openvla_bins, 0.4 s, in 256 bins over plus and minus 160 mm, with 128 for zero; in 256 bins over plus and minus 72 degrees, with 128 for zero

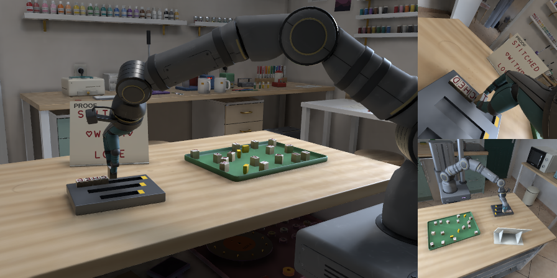R -206 59 866, -7 98 19, -45 -20 87, 7, tips 13 25 104, 13 52 105, 6 38 52. Base. Camera 307, 1 -97 -22

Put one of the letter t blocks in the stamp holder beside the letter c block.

127 135 129 128 128 128 0 128 128 128 128 128 128 128 128 128 128 128 128
